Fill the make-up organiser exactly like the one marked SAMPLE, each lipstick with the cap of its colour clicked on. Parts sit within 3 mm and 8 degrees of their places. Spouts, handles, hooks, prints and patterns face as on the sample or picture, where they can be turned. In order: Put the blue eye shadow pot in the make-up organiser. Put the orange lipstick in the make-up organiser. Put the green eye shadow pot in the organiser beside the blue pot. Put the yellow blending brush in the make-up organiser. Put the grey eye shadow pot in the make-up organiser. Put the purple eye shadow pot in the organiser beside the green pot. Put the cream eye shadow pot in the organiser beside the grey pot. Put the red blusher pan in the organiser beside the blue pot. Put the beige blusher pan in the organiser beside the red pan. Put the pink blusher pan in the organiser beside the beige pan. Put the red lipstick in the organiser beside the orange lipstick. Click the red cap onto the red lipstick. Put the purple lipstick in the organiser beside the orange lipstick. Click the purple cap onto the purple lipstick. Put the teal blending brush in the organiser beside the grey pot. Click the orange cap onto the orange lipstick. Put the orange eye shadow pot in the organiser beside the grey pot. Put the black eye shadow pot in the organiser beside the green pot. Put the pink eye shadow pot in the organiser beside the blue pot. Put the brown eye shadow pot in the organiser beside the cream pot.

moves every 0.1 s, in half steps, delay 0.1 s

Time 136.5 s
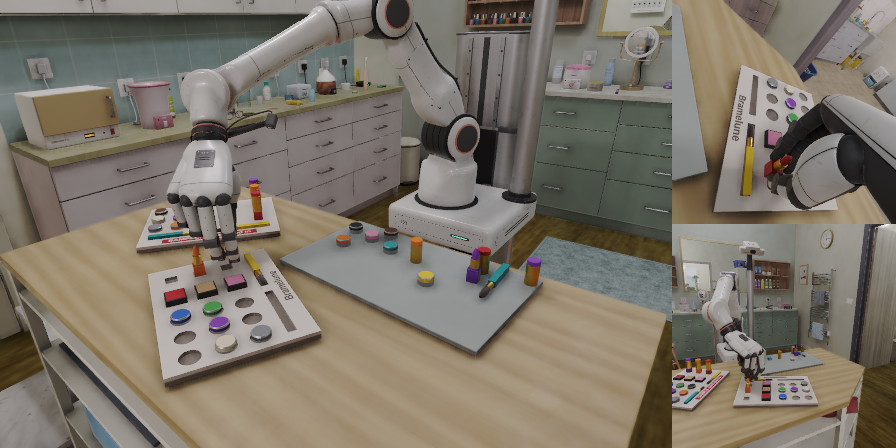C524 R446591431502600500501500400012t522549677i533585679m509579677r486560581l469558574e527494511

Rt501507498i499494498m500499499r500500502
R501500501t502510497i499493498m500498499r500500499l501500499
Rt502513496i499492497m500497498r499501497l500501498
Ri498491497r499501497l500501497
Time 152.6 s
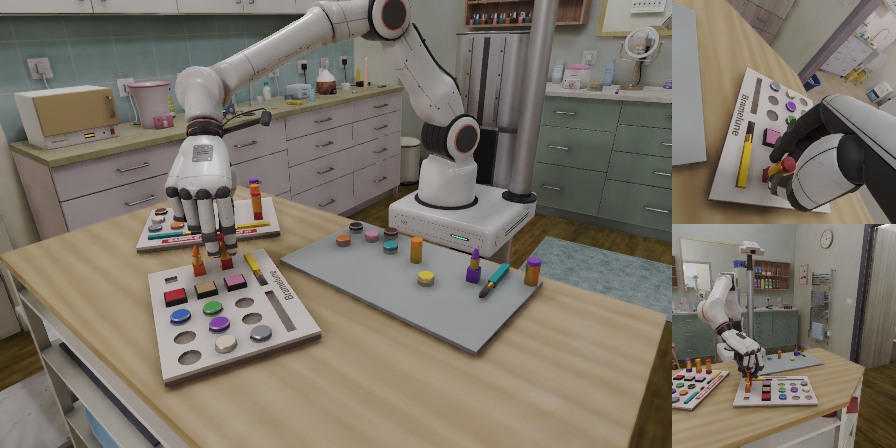C524 R446588433500600497511497401015t522549676i535584677m508587678r485561580l469560572e525495511

R507460499504502499500i499505501r500498505l501498505
R517450498501504499500t500497500m501501500r500498509l502497508
R539458495501510499500i500501500m501499500
R563472492501516501500r500499506l501499505
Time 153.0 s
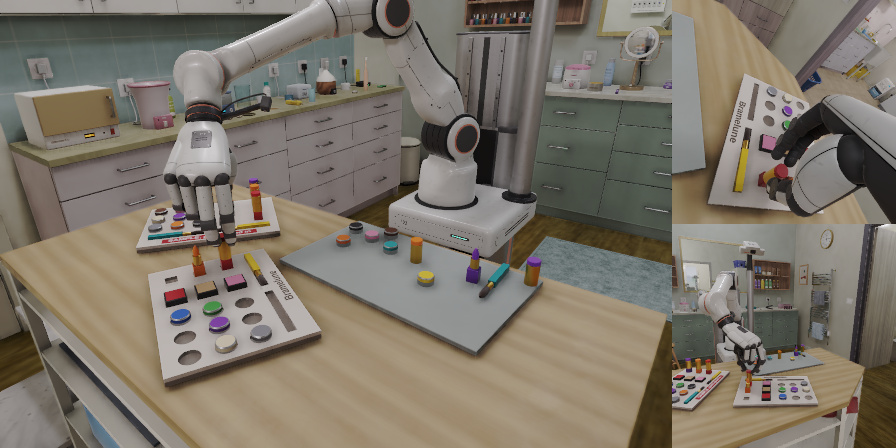C524 R447581432500600499509499400026t521543676i534590678m509592678r485558587l469557579e528493512

R584486489501520501500
R598494487500524500500r500500502l500500502
R604498487500526500500
R607498487500528500500
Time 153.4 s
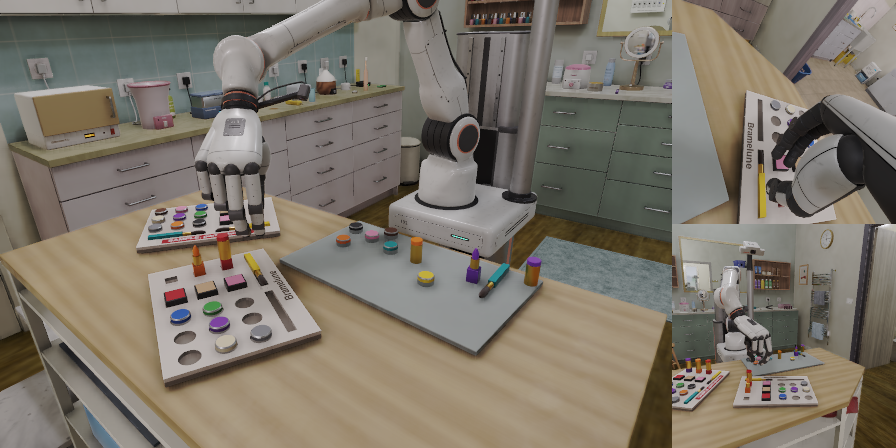C524 R464577430500600500494500400027t521543676i534591678m509590678r486557593l470556584e544484517

R604498487500526500500
R604498487500526500500
R603498489500526500500
R600498488500524500500
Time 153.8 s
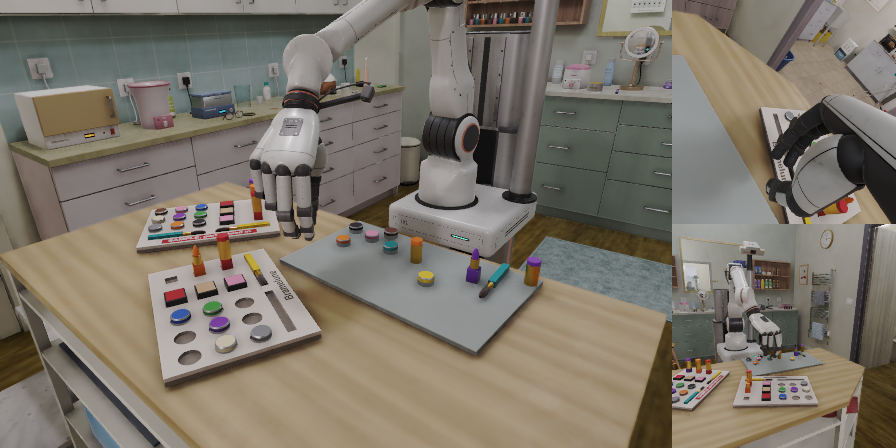C524 R487578427500600500473500404027t521543676i534591678m509590678r486557593l469556584e562478526

R591498488500522500500
R583496487500522500500
R580498490500522497500
R578498491500520497500
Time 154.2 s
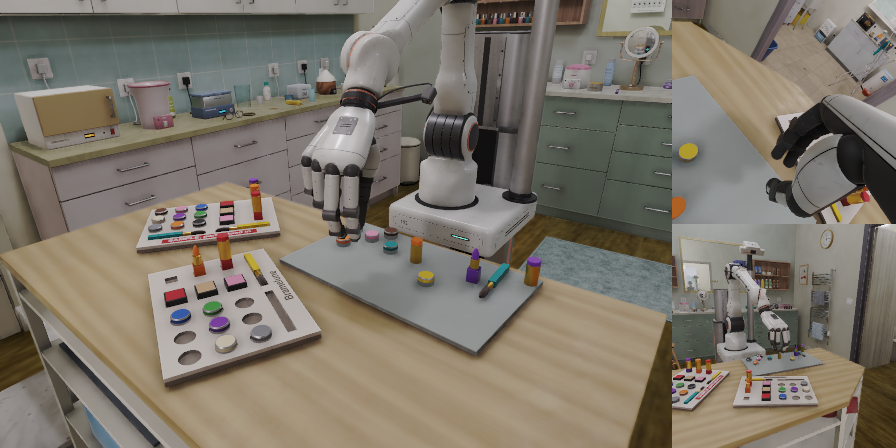C524 R507577424499600500457500410027t521543676i534591678m509590678r486557593l469556584e572477535

R577500490501520499500
R580500490500522500500
R581498489499522499500
R587498489499522499500
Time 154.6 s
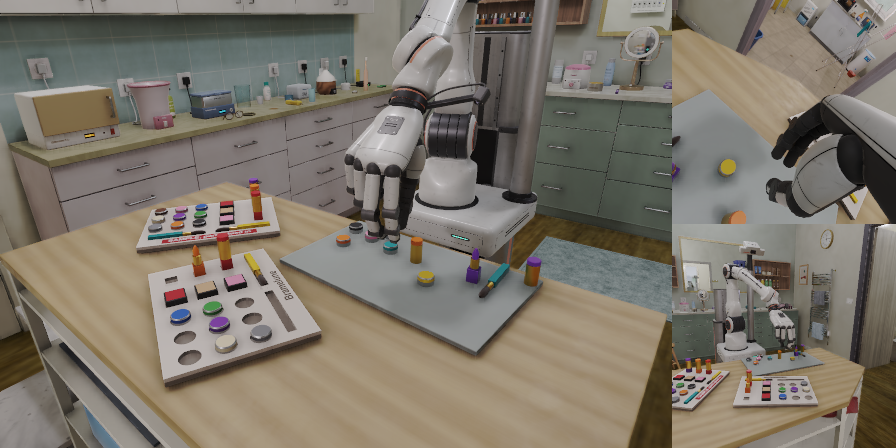C524 R525578422499600500443500418027t521543676i534591678m509590678r486557593l469556584e575478542

R594500485500524500500
R596504487501526499500
R586508488500524497500
R567510491500518497500
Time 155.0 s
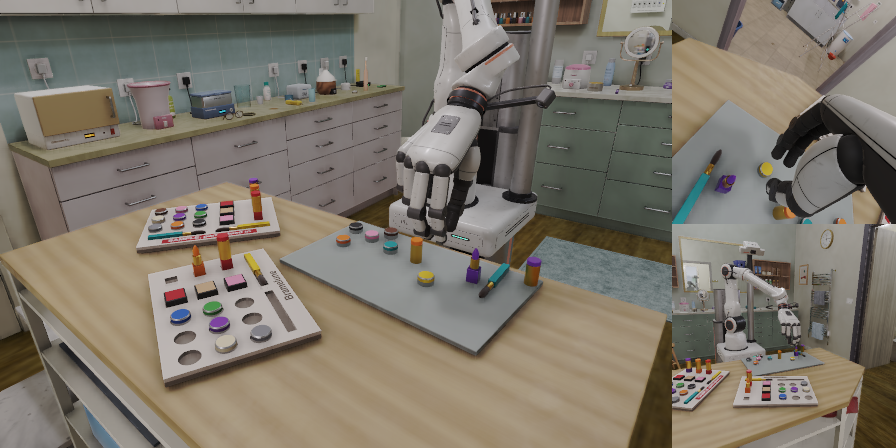C524 R545578419499600500429499430027t521542676i534591678m509590678r486557593l469556584e573478542

R541512495501510499500
R520508498501504499500
hold
hold
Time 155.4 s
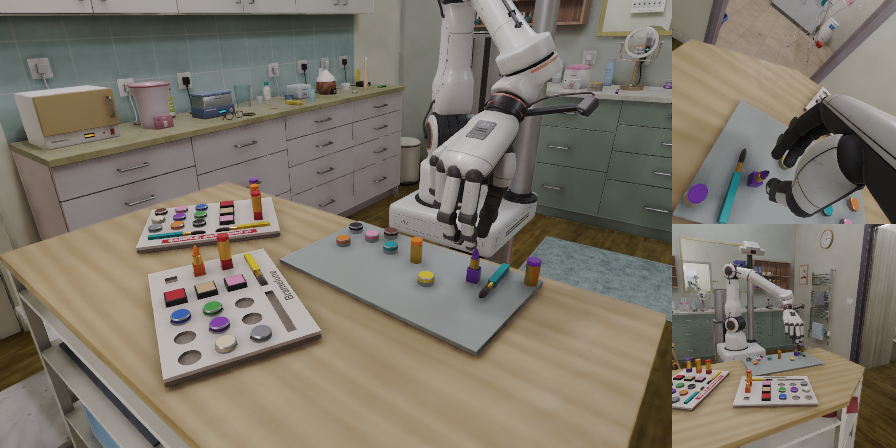C524 R556580417499600500423499437027t521542676i534591678m509590678r486557593l469556584e572477537

R499498501500500497500
hold
R497502503
R497512503500502500500
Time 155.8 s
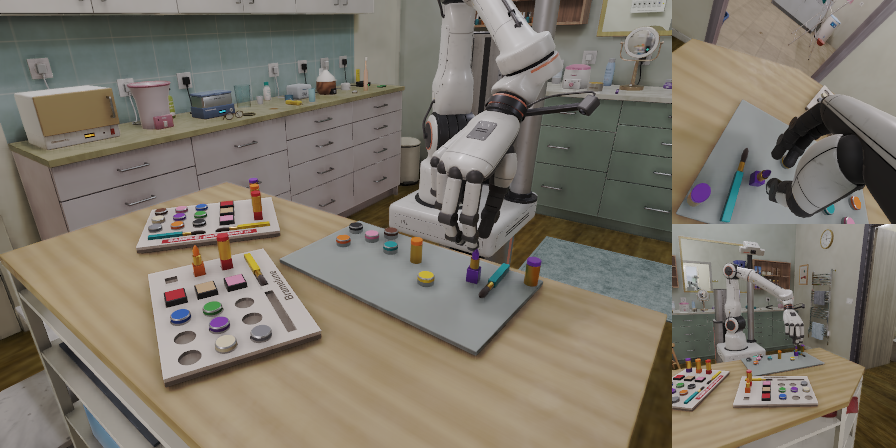C524 R556580417500600500422500437027t521542676i534591678m509590678r486557593l469556584e572477537

R497524503
R499538501500502500500
R500550503
R500554503
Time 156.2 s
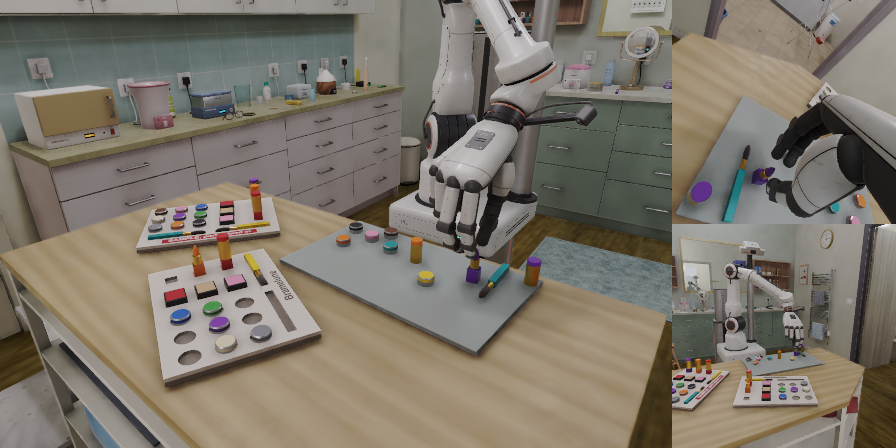C524 R556585417500600500422500438027t521542676i534591678m509590678r486557593l469556584e573477535

R500546503t500502500i500496500m500497500
R500530503t500508500i500495500m500496500
R499514501t500509500i500495500m500496500
R499504501t500503500i500495500m500496500
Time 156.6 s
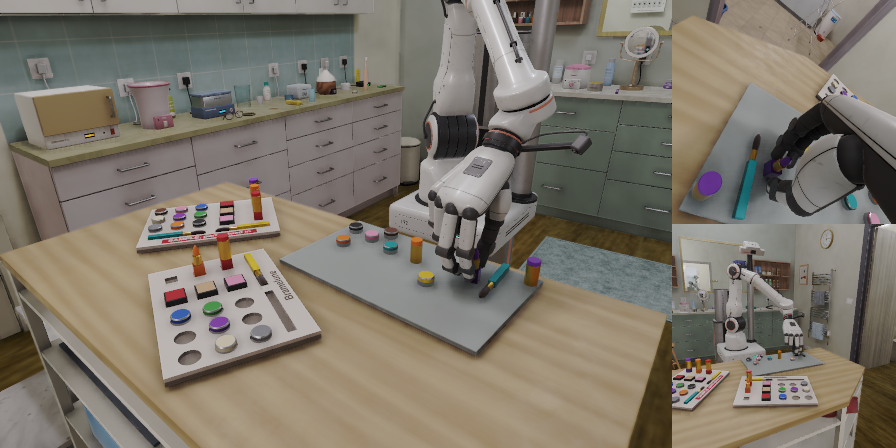C524 R556595417500600500421500438021t522545676i534588678m509588678r486557593l469556584e573478529

Rt500498500i500499500m500496500
Rt500499500i499499500m500499500
Rt501505499i499497499m500500499r500500499l501500499
Rt501510497i499495498m499498498r500500496l501500496
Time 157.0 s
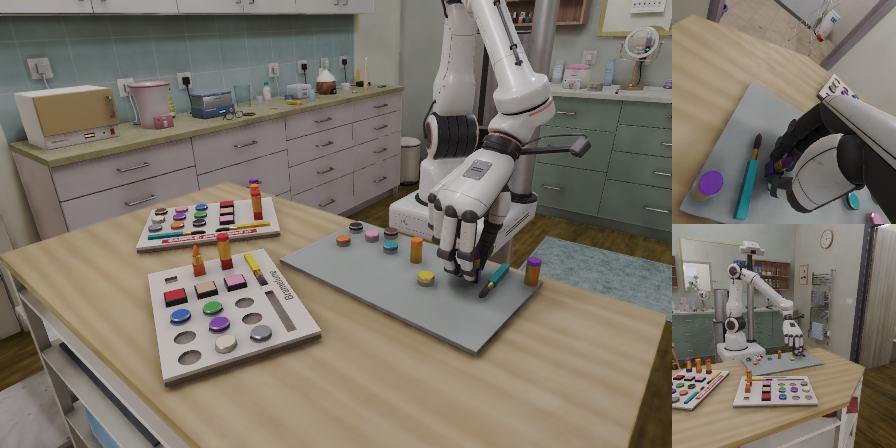C524 R556596417500600500421500438016t521547676i534585678m509584678r486557593l469556584e573478529

Rt501513497i499493498m499496499
Rt501511497m500497499r500500496l501501496
Rt502509498i499492498r500500496l501501496
R497498503i498490497m500499500r500501496
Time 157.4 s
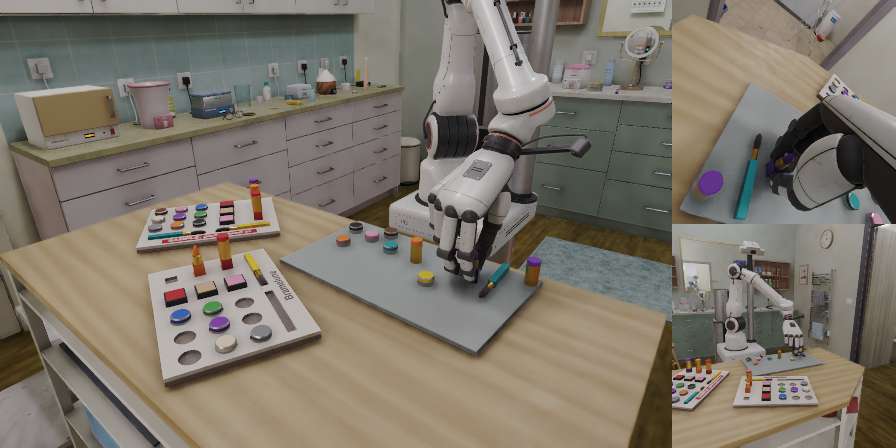C524 R556596417500600500421500438010t520552675i534586679m509581676r486557589l470556580e573478529

Rm500499500r500501496l500501497
R497500503r500501496l500501497
hold
Rt503509498m500499500r500501496l500501497
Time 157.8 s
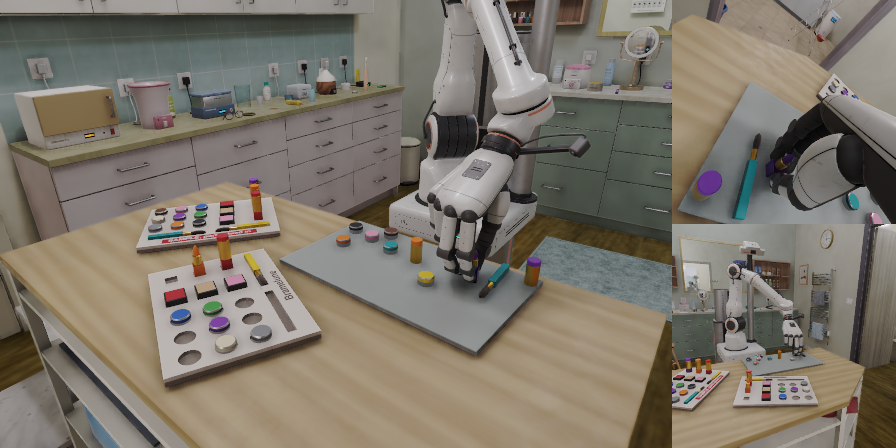C524 R555596417500600500421500438010t520552676i534585679m509580676r486558584l470558576e573478529

hold
R499492501
R497484503i498490497r499502499l500501499
R487466501500498500500
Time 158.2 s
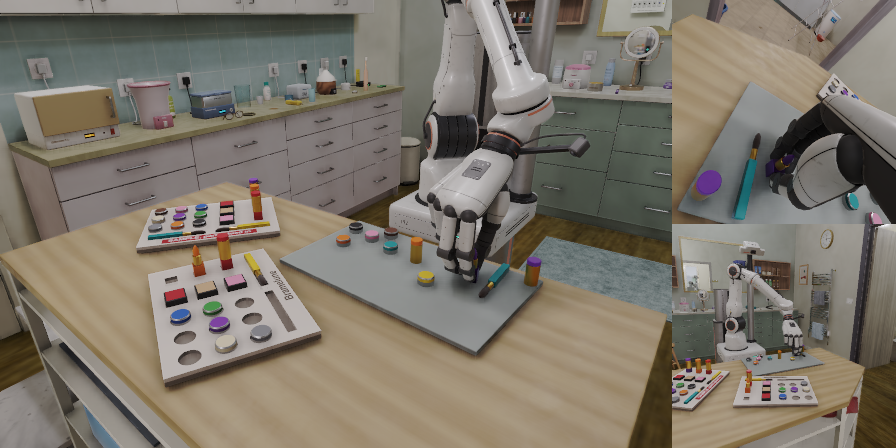C524 R555596417500600500421500438009t520552676i534585679m509579676r486559580l469559573e573478530

R473448503500494500500
R450438502500490500500
R428436503500486500500
R412450504500484500500
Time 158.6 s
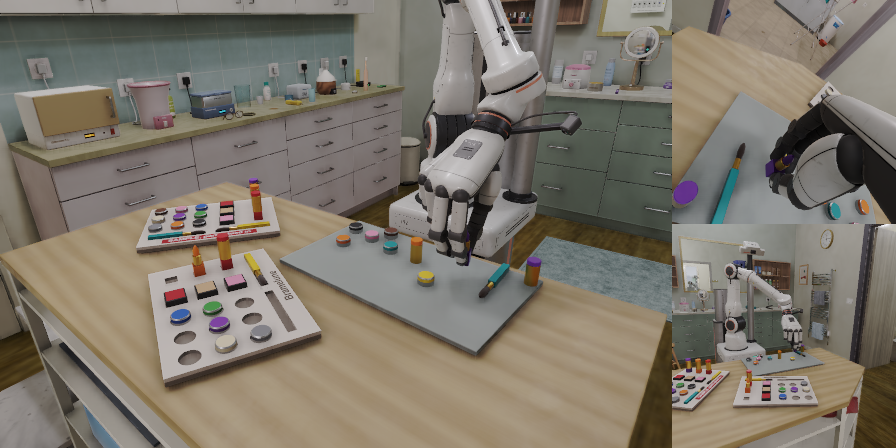C524 R549586417500600500424500435009t520552676i534585679m509579676r485560580l469560572e572477536

R405466505500484500500
R401484506500482500500
R399492505499480501500
R401498506499482501500
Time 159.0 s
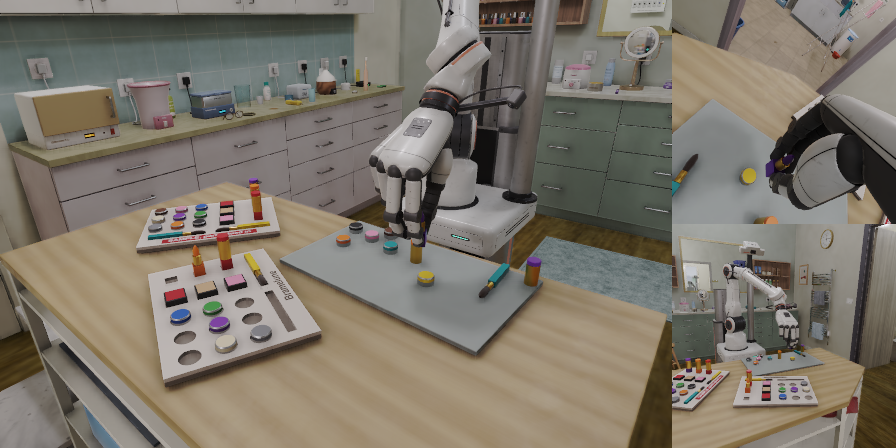C524 R529578418501600501434501425009t520552676i534585679m509579676r485560580l469560572e573477539

R401500506499482501500
R401500506499482501500t504510497r500501499
R401500506500480503500
R401500506500480503500
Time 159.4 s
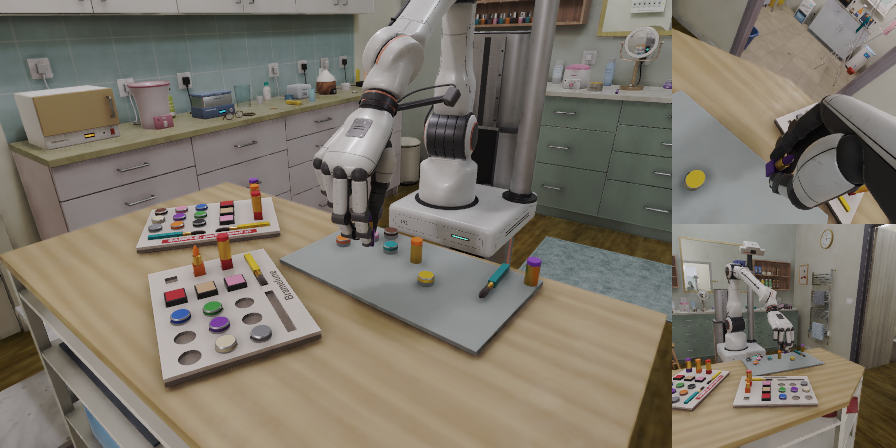C524 R507577419501600500445501417009t520552676i534585679m509579676r485560580l469560572e570477532

R402500505499482501500
R401500506499482501500
R401500506499480501500
R402498505499482501500
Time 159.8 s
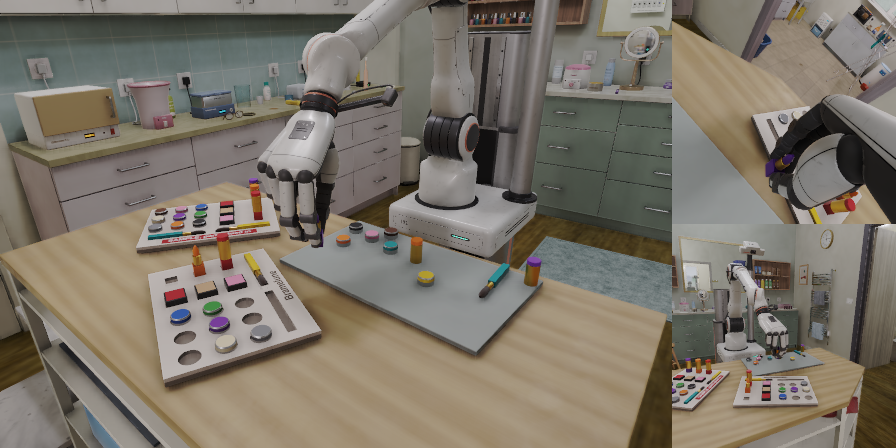C524 R486578420501600500458501409009t521552676i534586679m509579676r486561579l469560572e560479523

R402498505499482501500
R402500505499482501500
R403500506499482501500
R403498506499482501500
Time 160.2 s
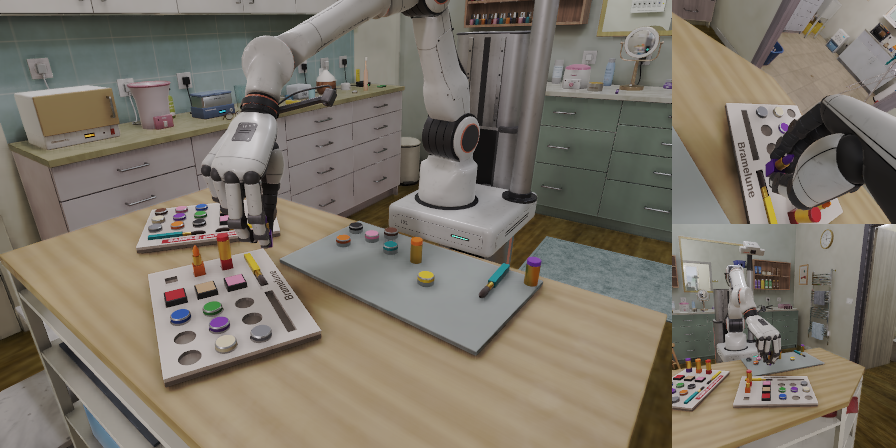C524 R464578420501600500471500404009t521552676i534586679m509579676r486561579l469560572e545484514

R402498505499482501500
R402500505499482501500
R403502506500482500500
R408508505500482500500
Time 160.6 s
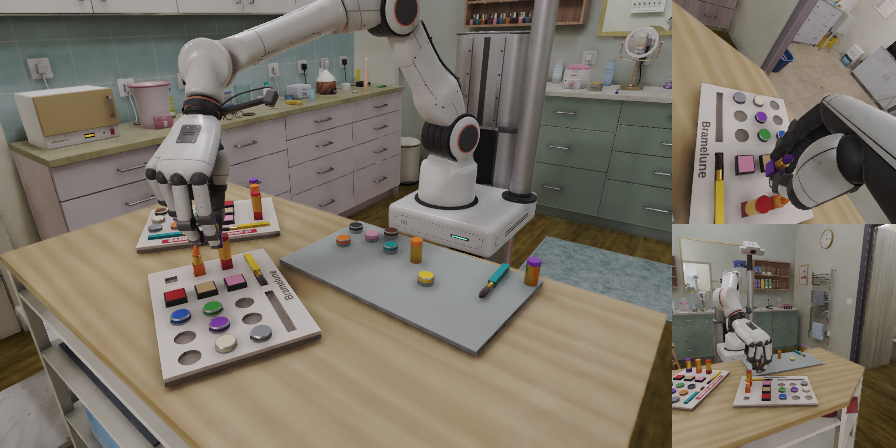C524 R442578421501600500486500401009t521552676i534586679m509579676r486561579l469560572e527495508

R416518503499484501500
R435532502499488501500
R459544502499494501500
R482544500
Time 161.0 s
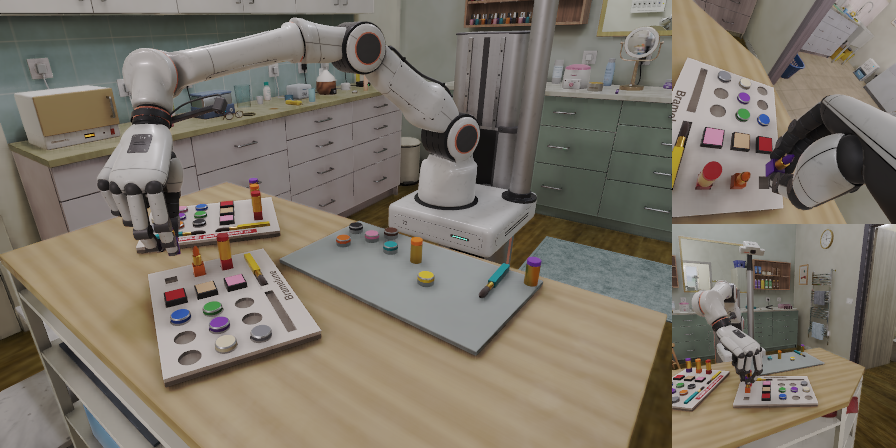C524 R424582422501600500498500400009t521552676i534586679m509579676r486561579l469560572e510513503

R496540501500500503500
R501530501t504509498i498489497
R503520500
R501508499
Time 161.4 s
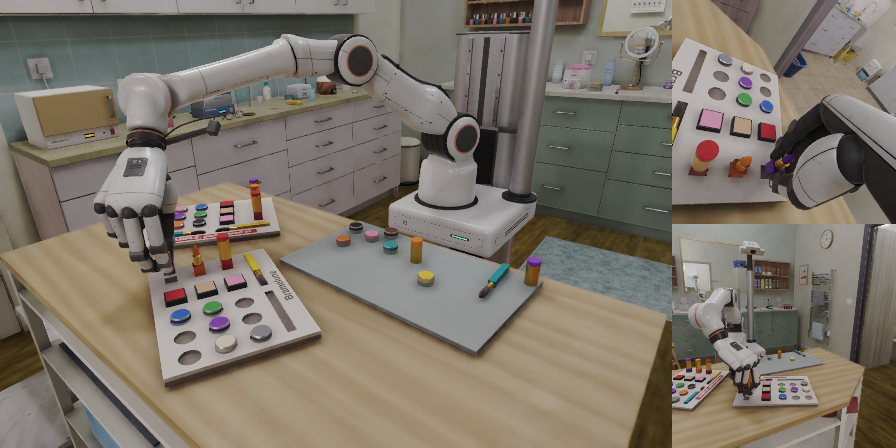C524 R421591422500600500499500400009t521552676i534586679m509579676r486561579l469560572e507517502

hold
hold
hold
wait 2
R504498502
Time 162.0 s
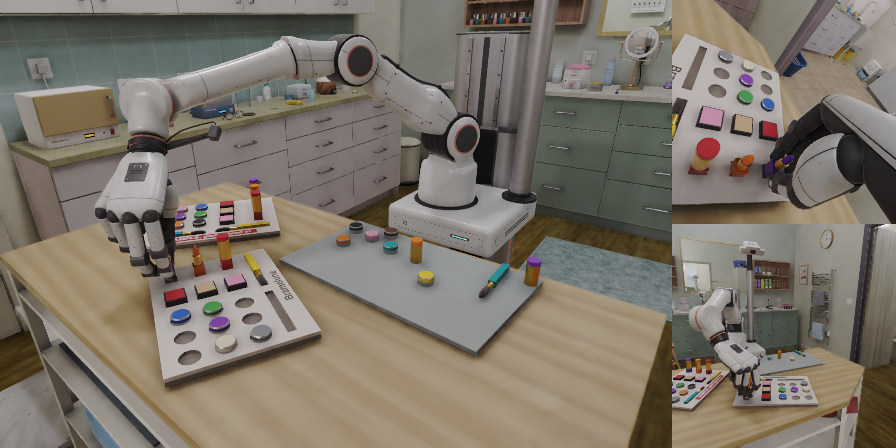C524 R421592422500600500499500400010t521551677i534585679m509579676r486561579l469560572e507517502

R506498500
hold
hold
hold
R501500501500492508500
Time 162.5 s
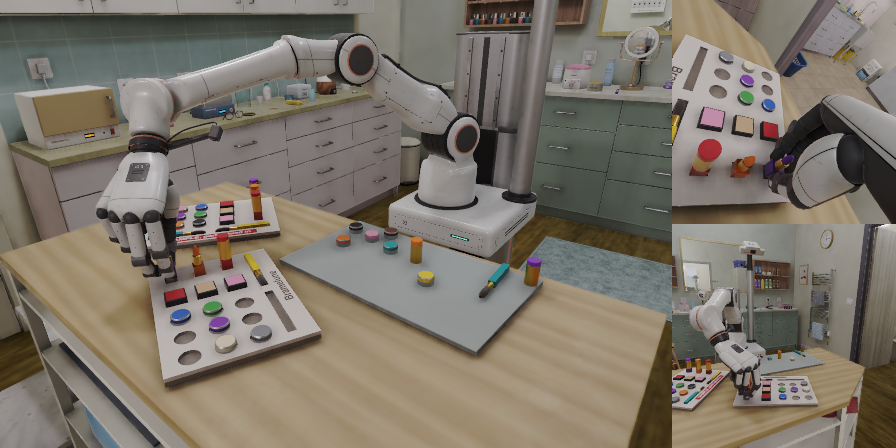C524 R421592421500600500499500400010t521551677i534585679m509579676r486561579l469560572e507516502

R503502500501486516500
R504504502501490513500
R504504502500498506500
R504504502499500501500
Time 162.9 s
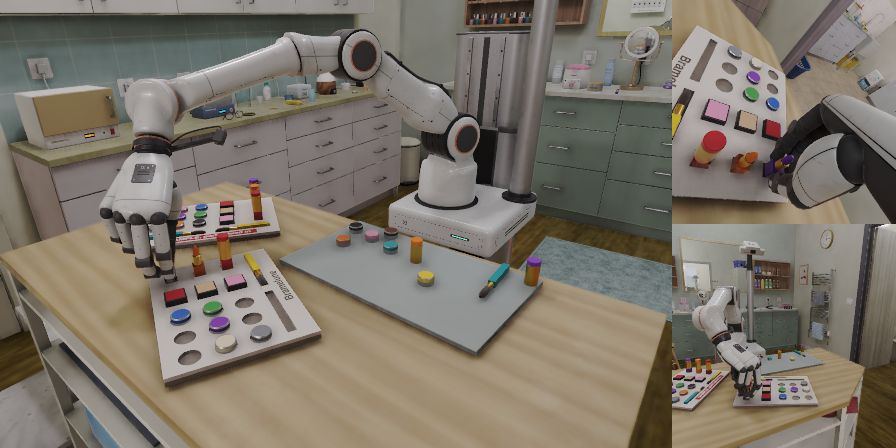C524 R421593421492600500506501400010t521551677i534585679m509579676r486561579l469560572e509514502

R504502499
R506502500500500497500
R506500500500500494500
R500500500499500493500
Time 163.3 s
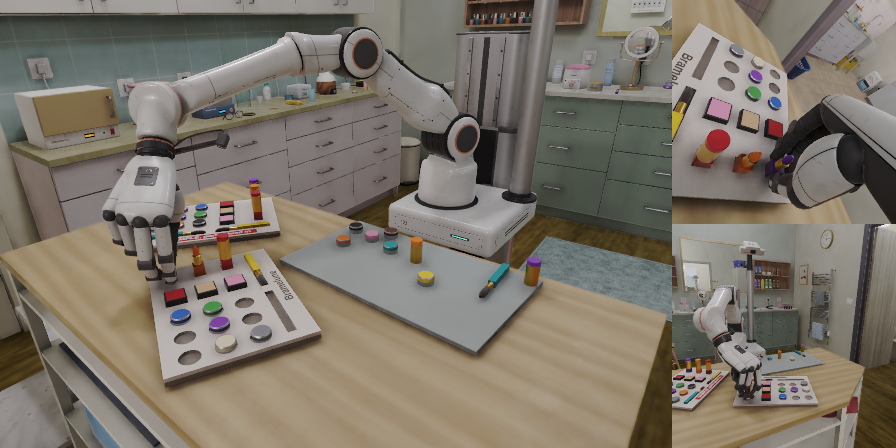C524 R422594421493600500506500400010t521551677i534585679m509579676r486561579l469560572e509513502

R496502501499500490500
R497504503499500490500
R499502501
hold
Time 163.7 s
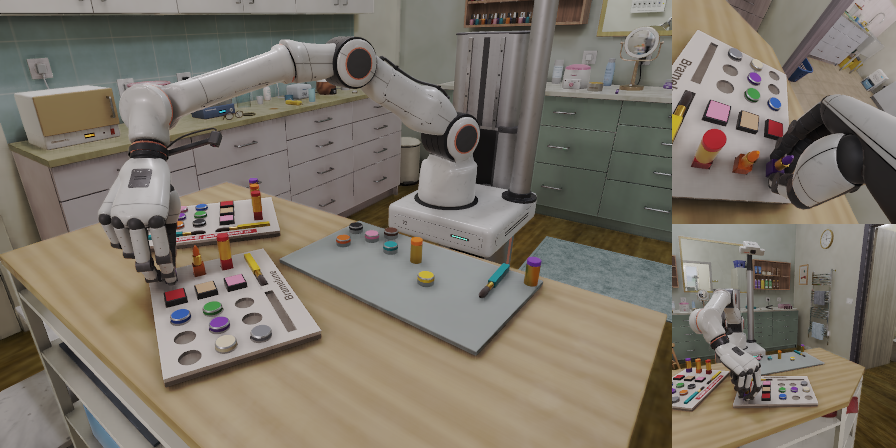C524 R421595421499600499506499400010t521551677i534585679m509579676r486561579l469560572e506518501

hold
Rt503507498i499492497
Rt501502499i500497499
Rt500499500i500501500m500501500
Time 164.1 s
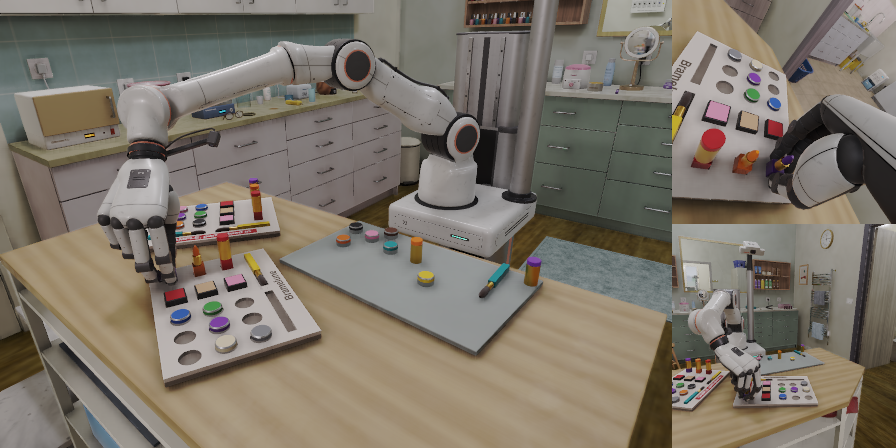C524 R421595421499600499506499400010t521551677i534585679m509579676r486561579l469560572e506519501

Rt500499500m500502500
Rt500499500i499503500m500503500
Rt500498500i500503500m500503500
Rt500495500i500506500m500506501r500499502l500499502
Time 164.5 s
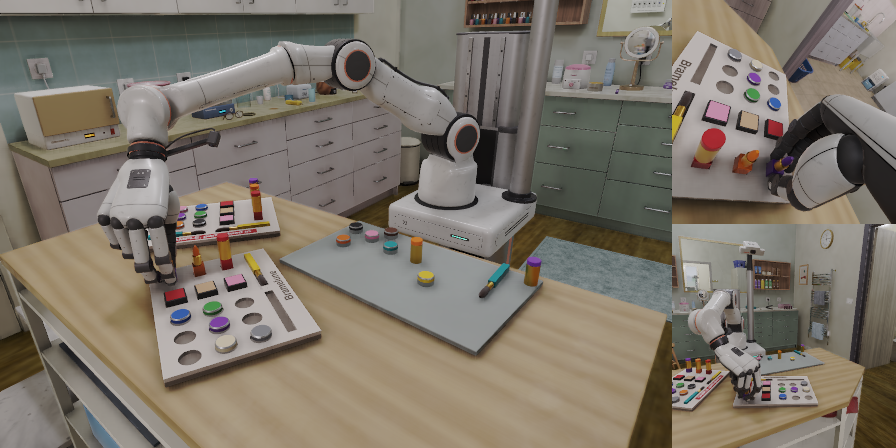C524 R421595421499600499506499400014t521548677i533587679m509581676r486561579l469560572e506519501

Rt500494500m500506502l500500504
Ri500504500m500505502r500497508l501498505
Rt500499500i500501499m500503501r500498506l502497508
R501496501m500502500l501498505
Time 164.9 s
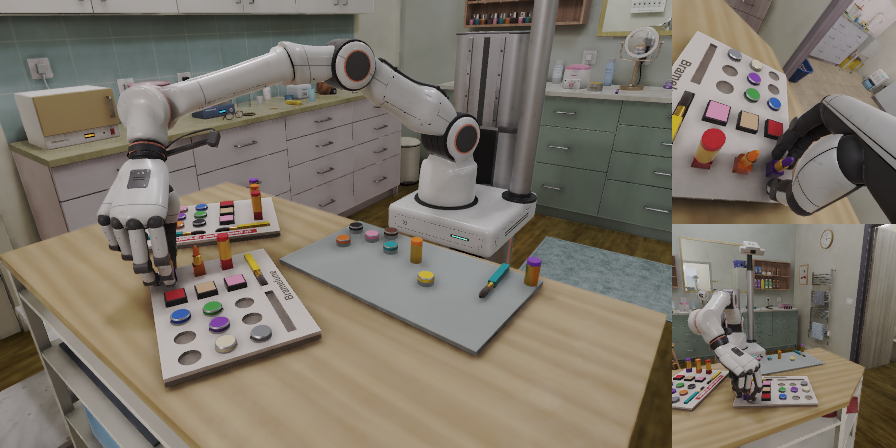C524 R421595421499600499506499400026t521543677i533592678m509588678r486558585l469558577e506519501

R501488501i500498500r500500503
R501474501501502499500m500501500r500500503l500500502
R501452501r500500503
R506436500t500499500m500501500r500500503l501500502
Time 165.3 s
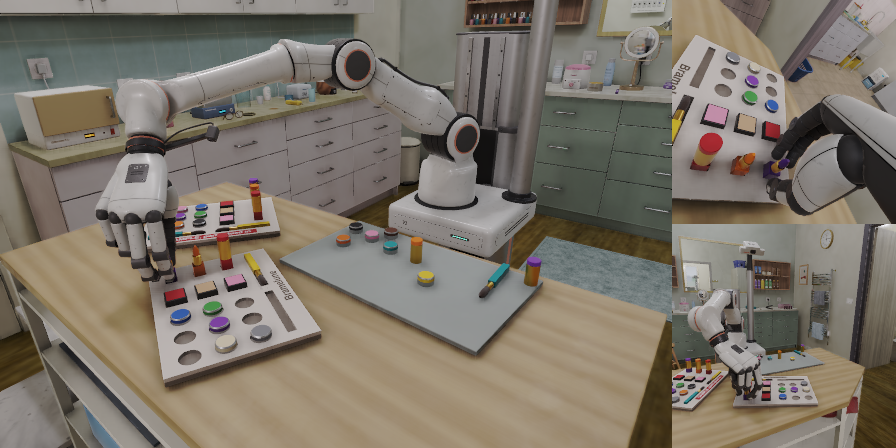C524 R421592421500600500505500400025t521543677i533590678m509589678r486558590l469557582e506519501

R523430498r500500503l501499502
R544436498r500500503
R570454497
R591474496
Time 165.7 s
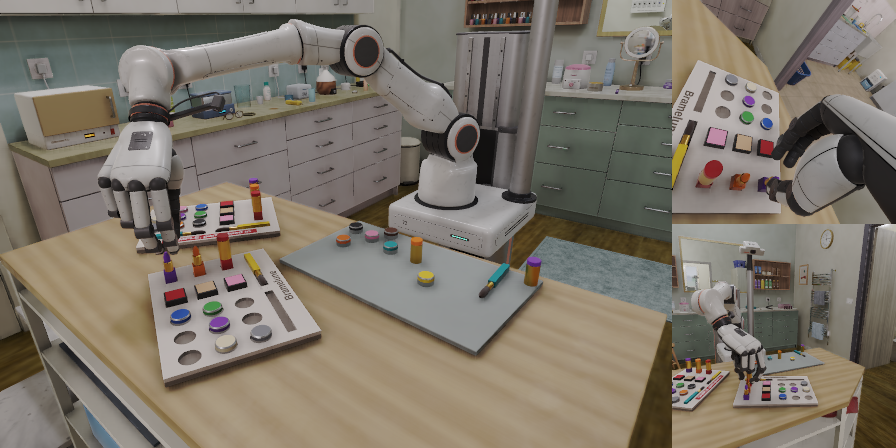C524 R428578421500600500505500400026t521542677i533590678m509590678r486557593l470556584e510512502

R602490494
R606494496
R609498496
R611498495
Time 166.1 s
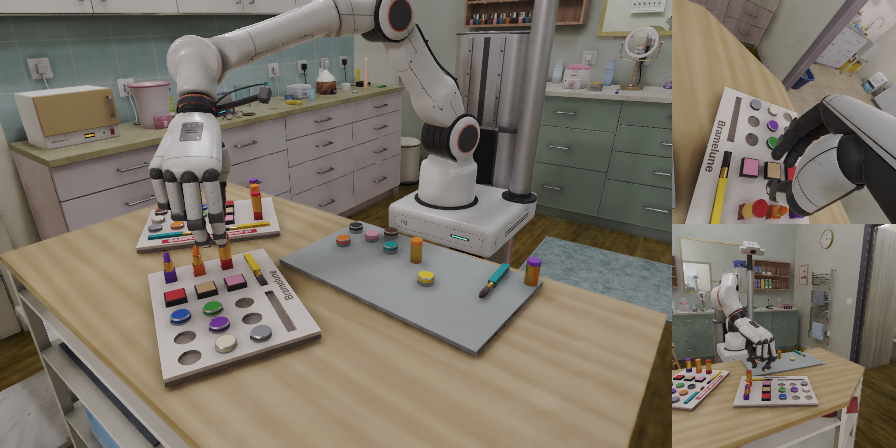C524 R450576420499600500505500400026t521542677i533590678m509590678r486558594l470556584e527496507

R611498495
R611498495
R608498497
R608498497
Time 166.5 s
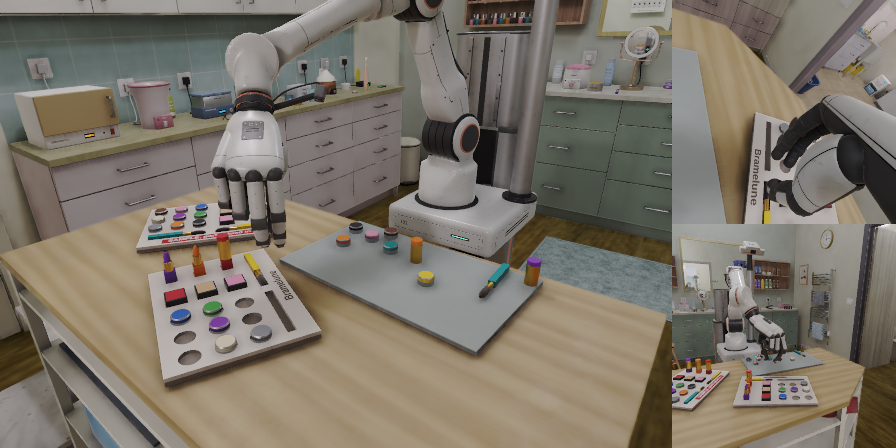C524 R474576418499600500504500400026t521542677i533590678m509590678r486558594l470556584e543486513

R609496496501502499500
R608498494
R609498496
R609498496
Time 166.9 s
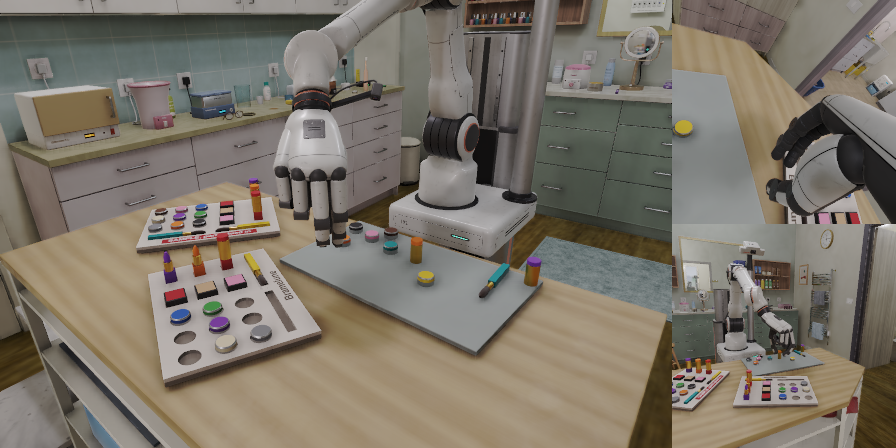C524 R498577417499600501503501400027t521542677i533590678m509590678r486558594l470556584e557480520

R609498496499500499500
R608498494
R608498494
R606498496
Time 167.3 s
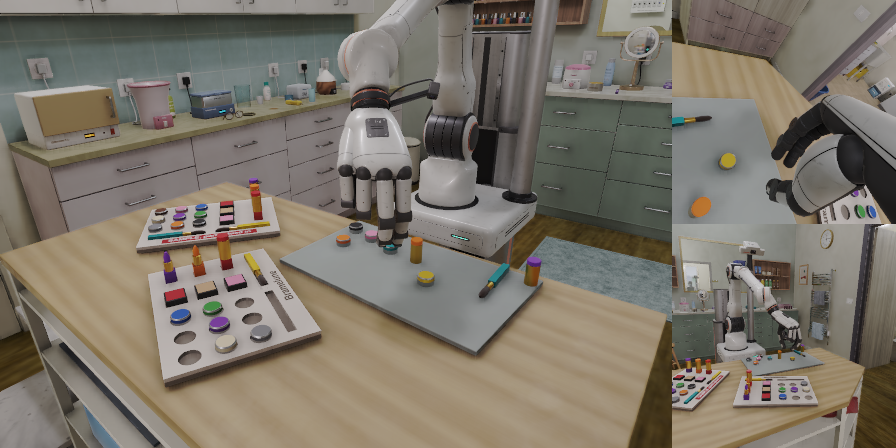C524 R522576415499600500503500400027t521542677i533590678m509590678r486558594l470556584e568478529

R609498496
R609498496
R609498496
R606498496499502499500
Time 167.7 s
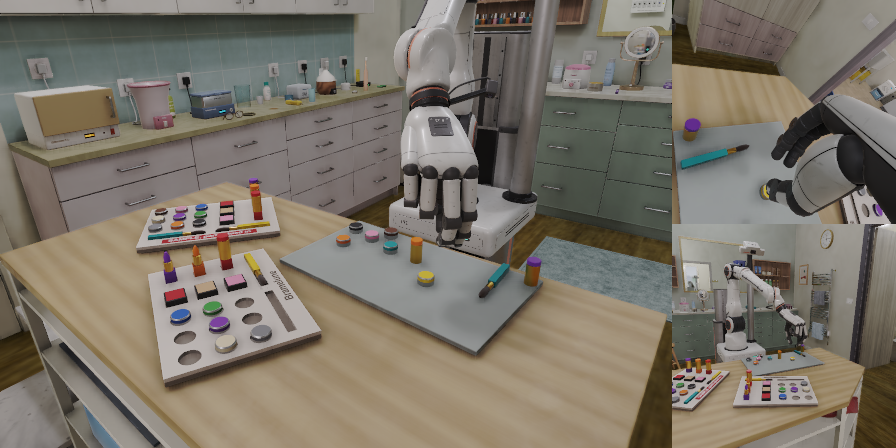C524 R546577414499600500503500400027t521542677i533590678m509590678r486558594l470556584e573477537

R606504496
R606514496
R598524495
R582532496
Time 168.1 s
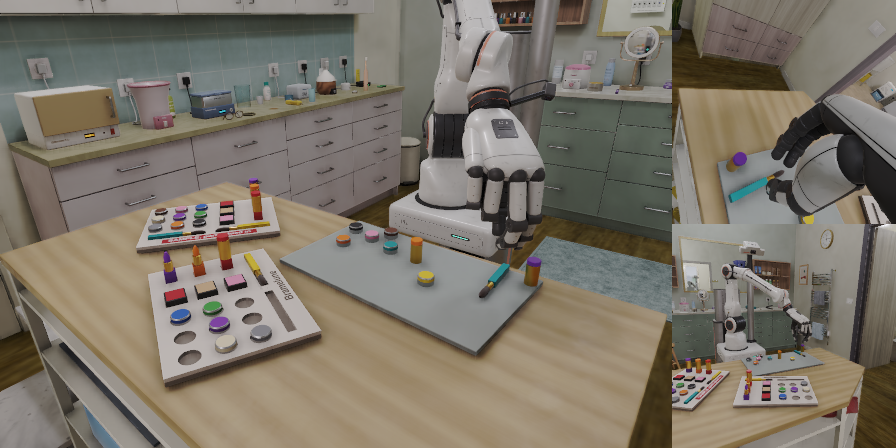C524 R569579413499600500502500400027t521542677i533590678m509590678r486558594l470556584e573477541

R554528497
R528518499
R510506502
hold
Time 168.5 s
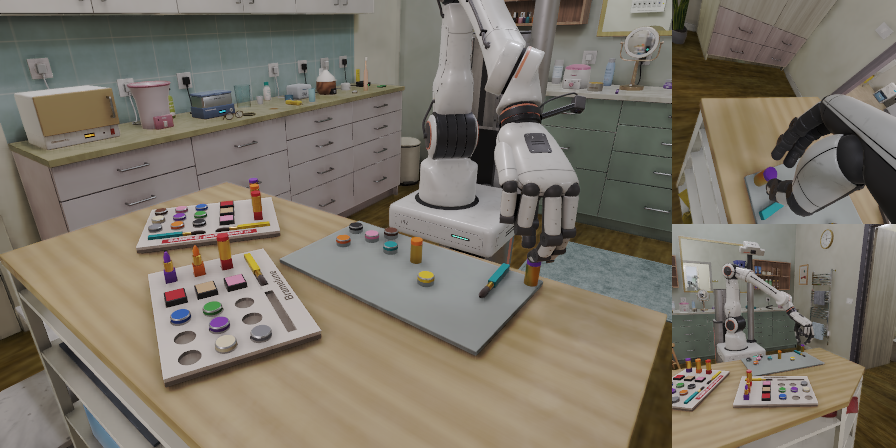C524 R580584412499600500502500400027t521542677i533590678m509590678r486558594l470556584e572477539

hold
hold
hold
hold
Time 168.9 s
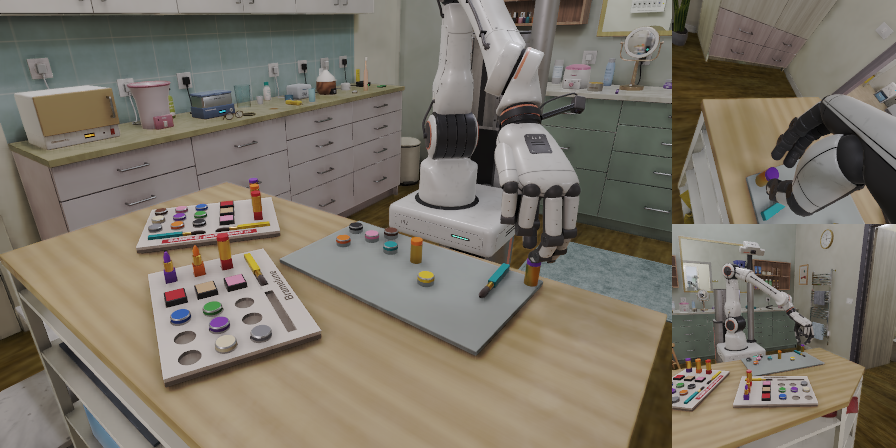C524 R580584412500600500502500400027t521542677i533590678m509590678r486558594l470556584e572477539

R496500501
R494500503
R497500503
hold
hold
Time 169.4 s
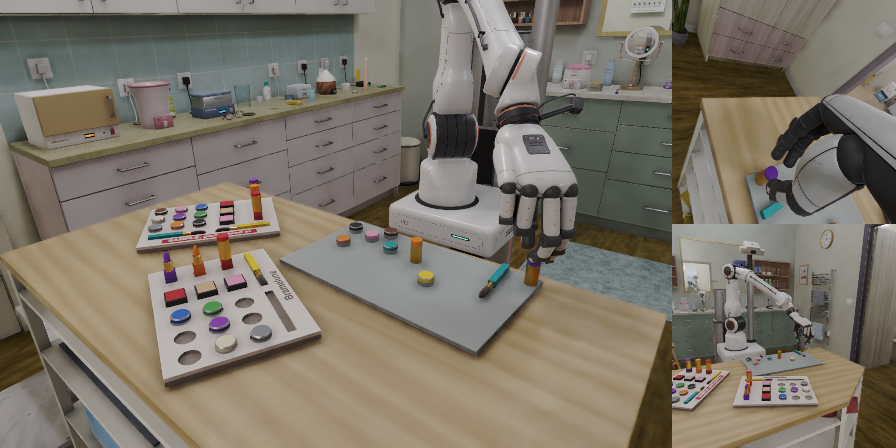C524 R579584412500600500502500400027t521542677i533590678m509590678r486558594l470556584e572477539

R501508501
R503520503
R501534501
R499540501t501504500i500496500m500498500
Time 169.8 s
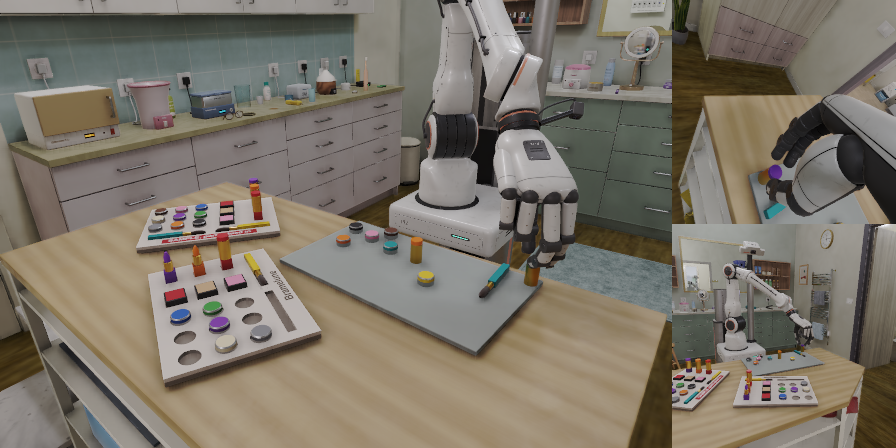C524 R580587412500600500502500400027t521542677i533590678m509590678r486558594l470556584e572477538

R499532501t501509500i500494500m500492500
R500518503t500505500i500494500m500490500
Rt500505500i500494500m500495500
Rt500507498i500497499m500499499
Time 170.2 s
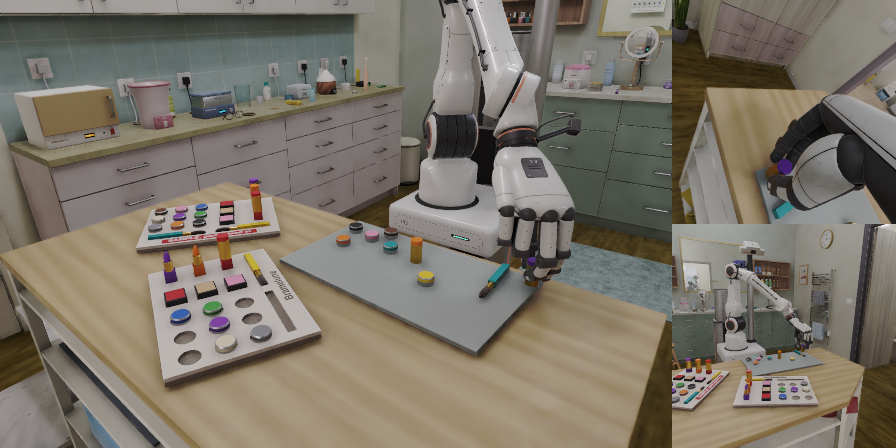C524 R580593412500600500502500400015t521548677i534584678m509583678r486558594l470556584e573477534

Rt502521493i498491497m499493496r500500497l500500497
R499500501t503532487i497486494m499486493r500500496l501500496
Rt503524491i498488495m499488495r500500496l501501496
Rt503523492i498486495m500488495r500500496l501501496
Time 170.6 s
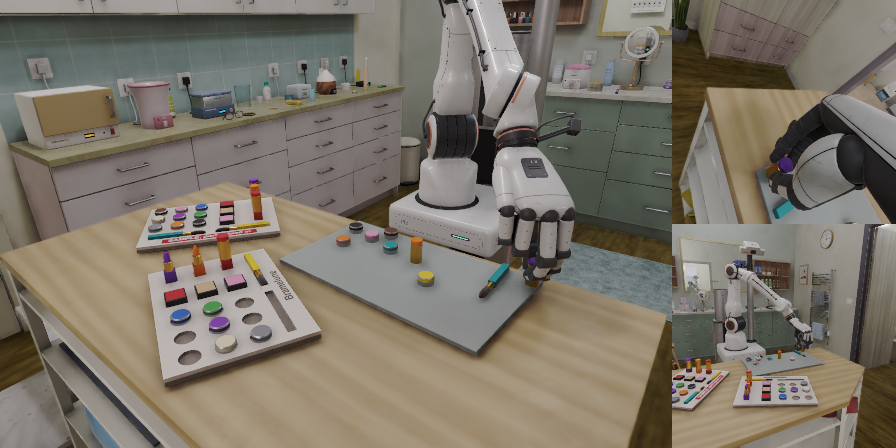C524 R580593412500600500502500400010t522552676i534584678m508583677r486557590l470556581e573477534

R499498501r500500496
R499490501t502523492i497486495r500501496l501501497
R494478503r500501496l500501497
R481456503
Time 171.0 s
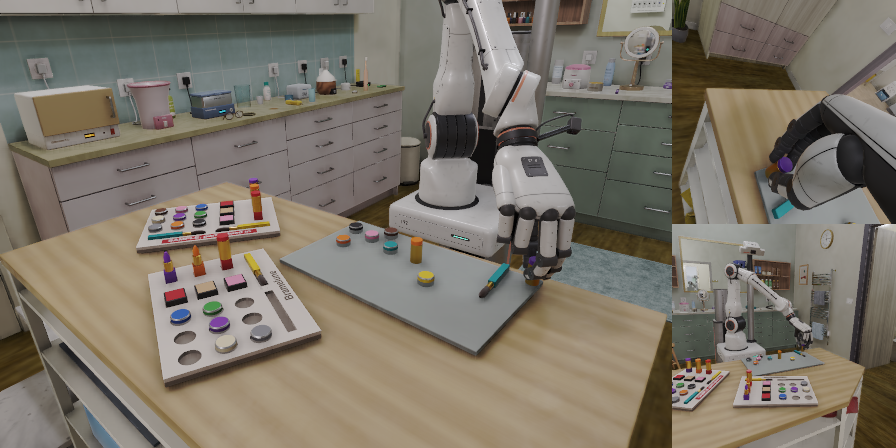C524 R580592412500600500502500400010t522552676i535584678m509583677r486558586l470557577e572477534

R464440502r499501496l500501497
R439434504t502525491i497485495m499487494l500501497
R417438507t503529489i496483494m499486493r500501497
R405452508t504532487i496482493m499484492r500502498l500501498
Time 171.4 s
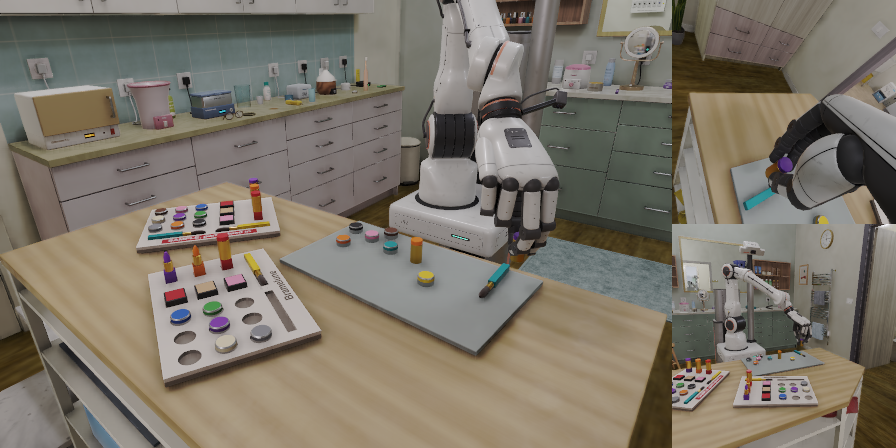C524 R570580413500600499502499400010t522552676i535583678m509583677r486559581l469559573e573477540

R398468509t504534486i496481492m499484492
R396486507r499502499
R396494507
R396500507
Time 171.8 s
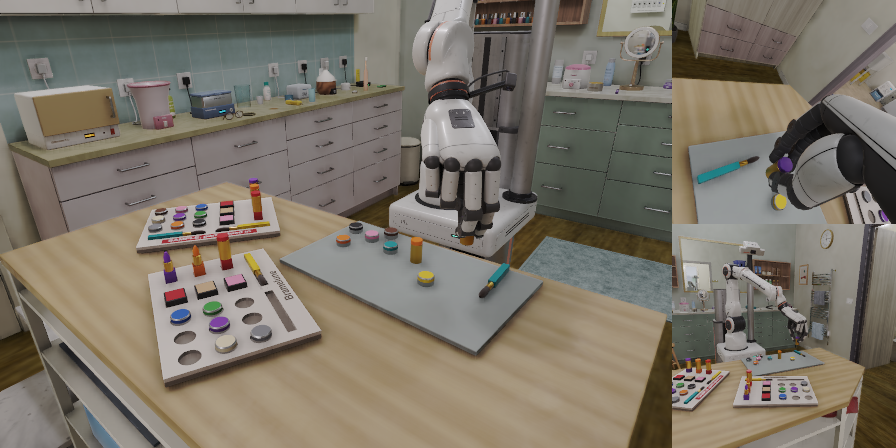C524 R548574414501600499502499400009t522552676i535583678m508582677r486561579l469560572e574477540

R396500507
R396502507
R398500509
R398500509
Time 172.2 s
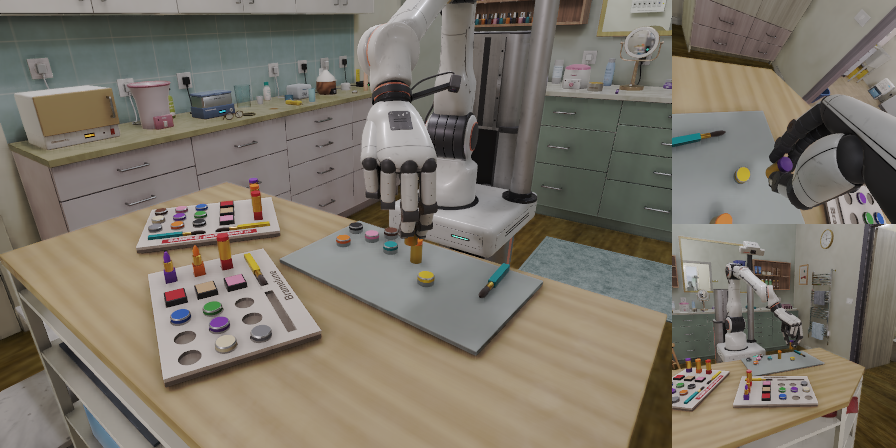C524 R526574415501600499502499400009t522552676i535583678m508582677r485561579l469560572e571477533

R398500509
R399500507
R399498507
R399500507
